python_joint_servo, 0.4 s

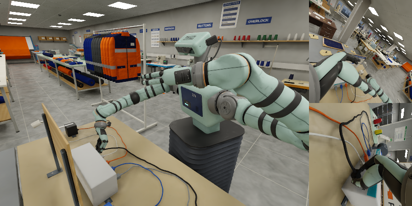R joints 70 36 -49 68 113 -64 -74, 642 -55 51, 49 18 -85, -33 94 1, 11, tips 14 22 104, 13 53 105, 6 38 52. L joints 23 95 28 118 138 -51 95, 443 229 482, 5 -99 -16, -99 -8 15, 81, tips 13 10 103, 18 -89 104, 3 -89 105. Torso joints 174. Base. Camera 640 636 565, -38 -85 -36, -91 41 1
right.servo_j([1.221, 0.634, -0.862, 1.192, 1.976, -1.116, -1.285])
right.gripper.move(0.011)
right.move_thumb(0.014, 0.022, 0.104)
right.move_index(0.013, 0.053, 0.105)
right.move_middle(0.006, 0.038, 0.052)
left.servo_j([0.395, 1.652, 0.495, 2.052, 2.414, -0.889, 1.656])
left.gripper.move(0.081)
left.move_thumb(0.013, 0.010, 0.103)
left.move_index(0.018, -0.089, 0.104)
left.move_middle(0.003, -0.089, 0.105)
torso.move(0.174)
base.move(0.000, 0.000, 0.000)

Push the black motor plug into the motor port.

right.servo_j([1.247, 0.602, -0.855, 1.112, 2.007, -1.163, -1.349])
right.gripper.move(0.000)
right.move_thumb(0.018, 0.060, 0.084)
right.move_index(0.022, 0.015, 0.081)
right.move_middle(0.006, 0.038, 0.053)
left.servo_j([0.398, 1.654, 0.488, 2.050, 2.416, -0.886, 1.651])
